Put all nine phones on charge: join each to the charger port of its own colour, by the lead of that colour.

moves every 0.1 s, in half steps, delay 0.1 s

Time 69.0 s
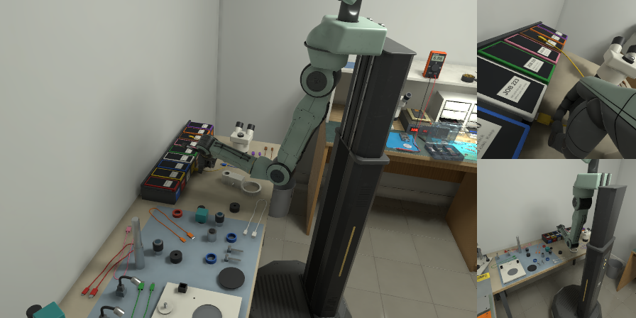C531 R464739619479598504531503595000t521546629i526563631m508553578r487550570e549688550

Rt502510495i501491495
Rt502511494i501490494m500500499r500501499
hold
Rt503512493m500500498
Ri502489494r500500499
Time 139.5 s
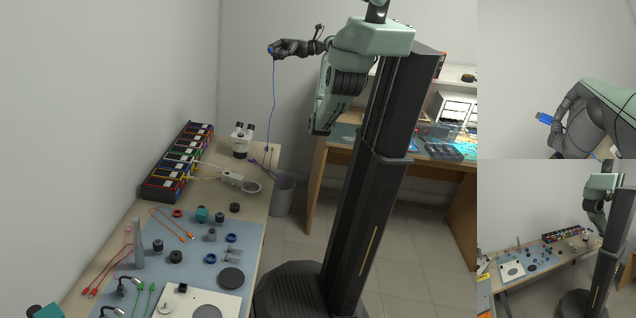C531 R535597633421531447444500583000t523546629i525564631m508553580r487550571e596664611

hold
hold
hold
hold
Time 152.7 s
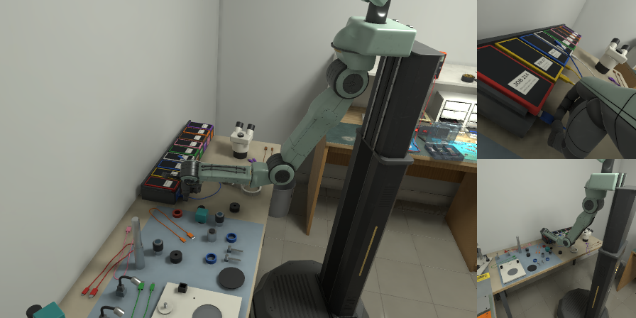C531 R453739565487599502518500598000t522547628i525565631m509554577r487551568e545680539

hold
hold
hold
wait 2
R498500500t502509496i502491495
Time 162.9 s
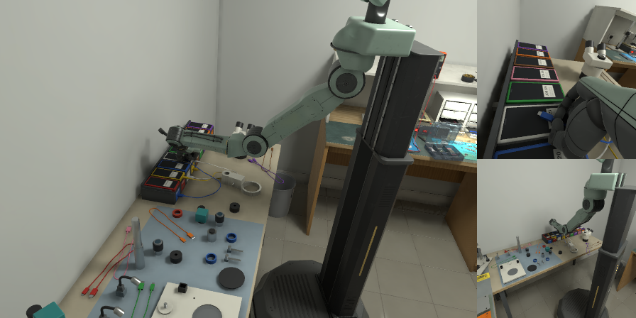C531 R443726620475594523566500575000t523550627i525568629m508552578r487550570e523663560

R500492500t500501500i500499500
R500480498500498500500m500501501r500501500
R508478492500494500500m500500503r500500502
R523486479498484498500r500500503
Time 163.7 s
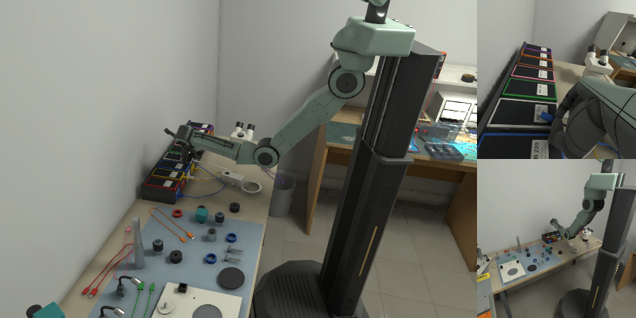C531 R451721612473595516550500586000t523550628i525568630m508553580r487550571e540677554

R549502454499466496500t501504498i501496498m500501497r500501497
R547502457499468496500
R537508465499474496500t501505498i501495498
R519520478498482498500m500500499
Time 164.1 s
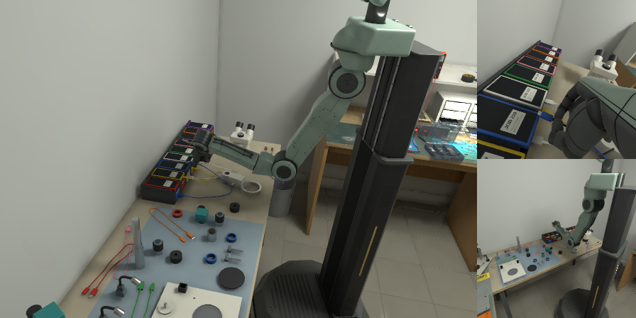C531 R461722602473596509527499596000t523550628i525568630m508554577r487551568e557685549

R505528489498490498500
R497528497t500503498i500497498
R496522499t500501499i500498499m500500501
R498510500m500499503r500499502
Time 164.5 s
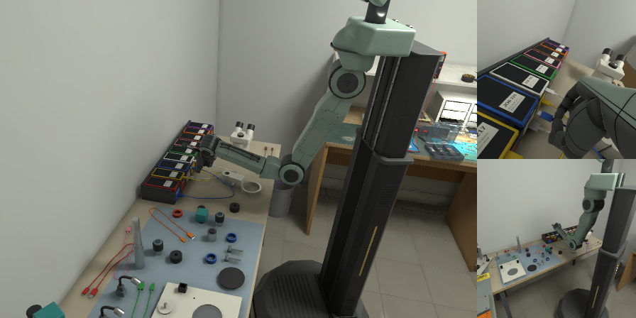C531 R463727600474596506521500598000t523550628i525568630m508554576r487551568e559686549

R500502500t500502499
R500500500m500499503r500499503
hold
R496500501t501504498i501497498r500500501
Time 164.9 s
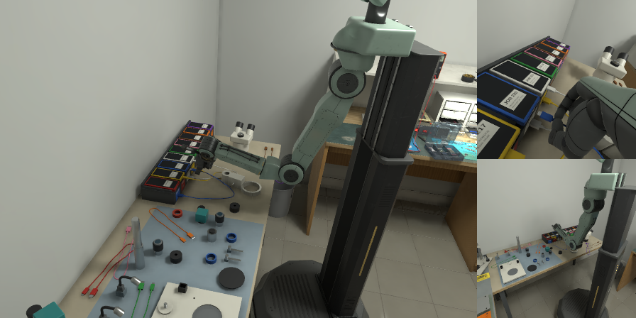C531 R462728600473596506521500598000t522550628i525568630m508553579r487550571e559686549

R491498502500502500500i501496498m500501498r500501498
R487498503500502498500
R487498503m500501497r500501497
R489498502
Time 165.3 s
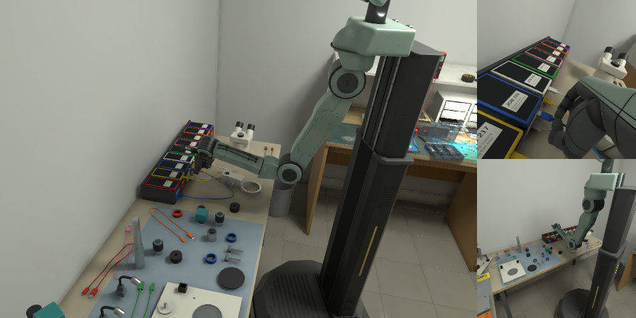C531 R460728600474596507522499598000t523550628i525568630m508554578r487551569e556684549

R489500502
R485498501
R483496502t501505497i501495497m500500499
R483498502t501507497i501494497
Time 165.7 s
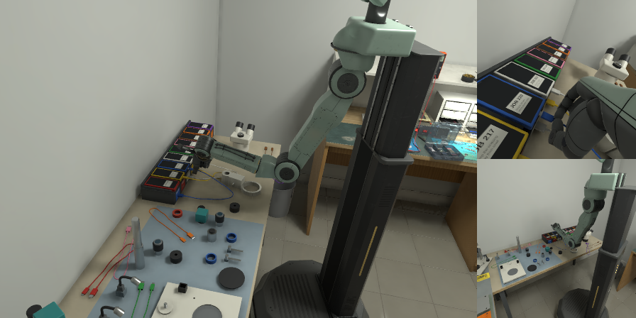C531 R459728600475597507522499597000t522550628i525568630m508554577r487552568e554684550

Rt501508496i501493496
R490498500t502509495i502492495
Rt502509495i502490495
Rt502510495
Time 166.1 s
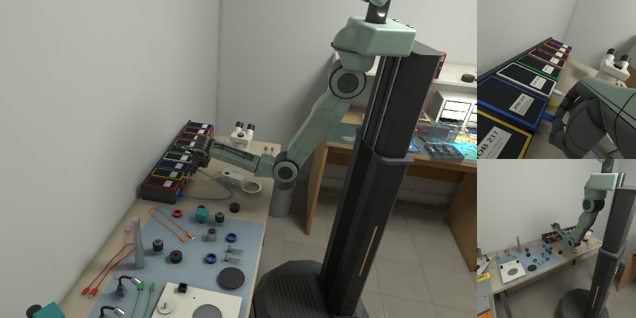C531 R458728601475597507522499597000t522551628i525569630m508554576r487552568e553683550

R494498501t502508495i502491495m500500501
R496498499t501501497i501496497m500499505r500498504
R498500500t500492500i499503499m500500507r500497509
R498500500t500488501i499506500m500498510r500499508
R500500500t500488501m500499508r500499507
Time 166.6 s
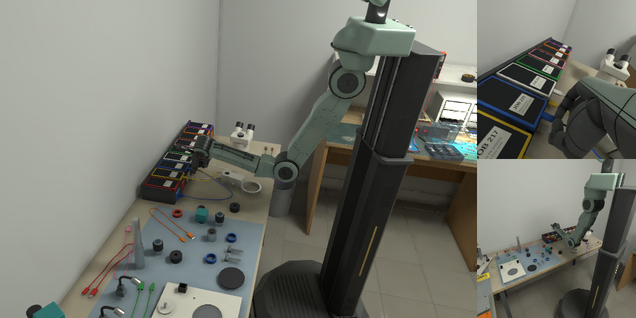C531 R458728600474596507522499598000t522547627i524569629m508553582r487549574e553684549

Rt500493501i499505502m500500506r500499504
R504494499t500498500i500502501m500500503r500499503
R506478499t500501500i500499500m500500502
R515466495t500501500
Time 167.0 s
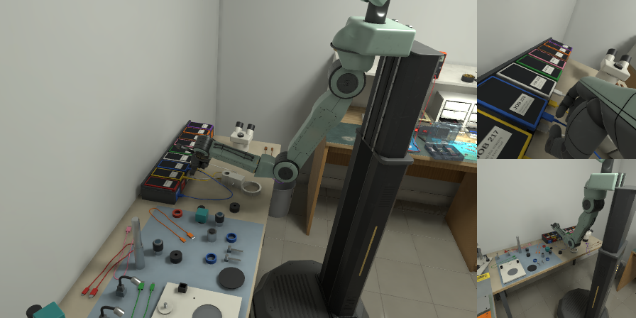C531 R458727600474596507522499598007t522538629i524575631m508552589r487548579e554684549

R528460486
R524468465500492502500
R504484435500482502500
R485498414499478504500
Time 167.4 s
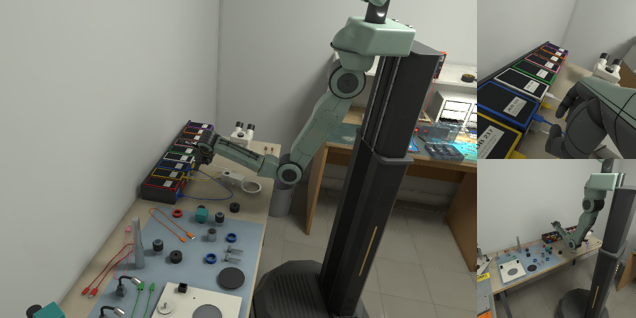C531 R462719595473596505518500598005t522539629i524574631m508552590r487548580e559686547

R476502406499476504500
R474502406499474504500
R476502406499474504500
R476502406497474503500
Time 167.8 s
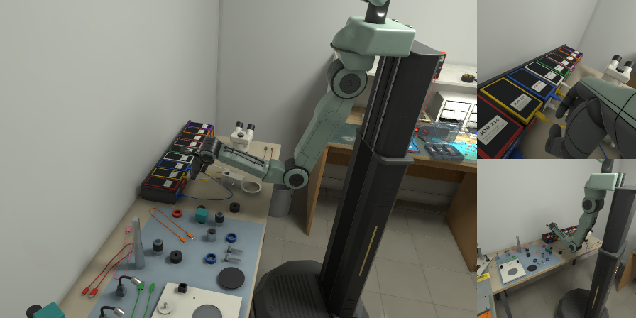C531 R457719574470595500499500600005t522539629i524574631m508552590r487548580e563687542

R476502406497474503500
R476502408499474506500
R476502406499474506500
R476504406497474503500
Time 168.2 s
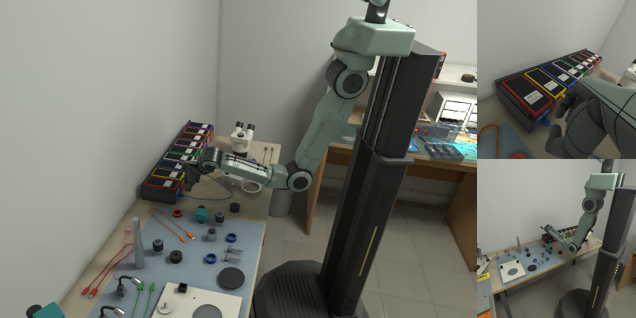C531 R452720553467594494480500598005t522539629i524574631m508552590r487548580e564687538

R476508408497476503500
R477514413499480504500
R479526419499486504500
R482530434498492502500
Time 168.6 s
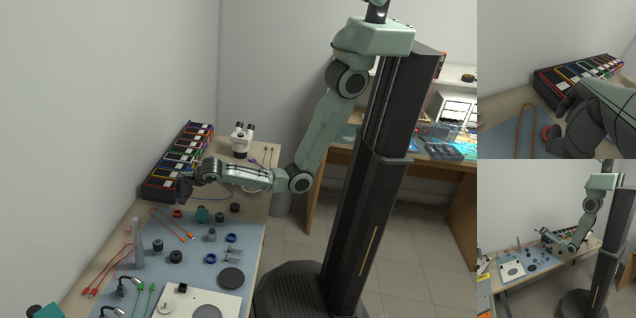C531 R446722532467594488464499593005t522539629i524574631m508552590r487548580e562686534

R487526456
R493518476
hold
hold
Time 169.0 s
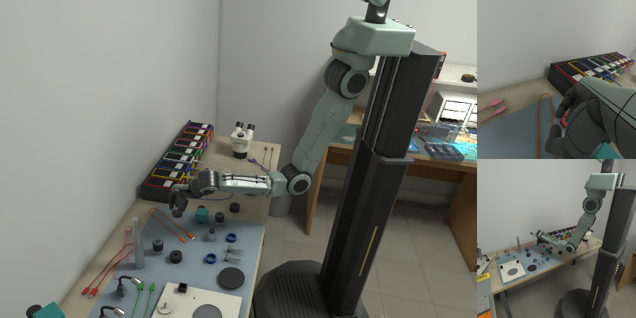C531 R444728524467593487462500592005t522539629i524574631m508552590r487548580e560685532

hold
R500500500
B503500500
B513500500
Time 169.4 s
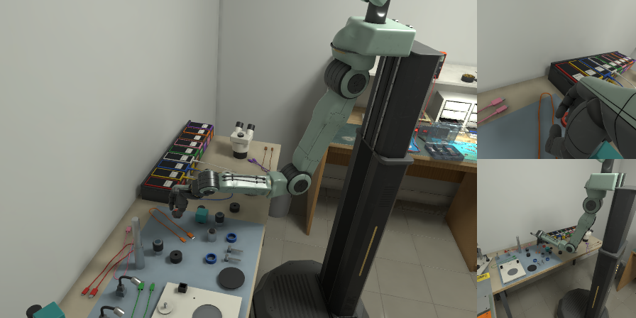C531 R444727524467593486462500592005t522539629i524574631m508552590r487548580e559685532

B527500500
B539500500
B545500501
B546500501
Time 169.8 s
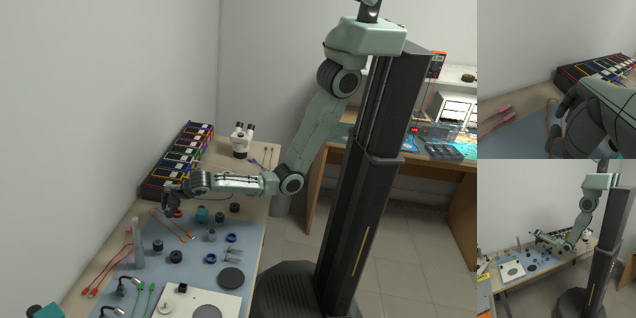C531 R434727523466593486462500592005t522539629i524574631m508552590r487548580e549686531

B540500500
B530500500
B516500500
hold
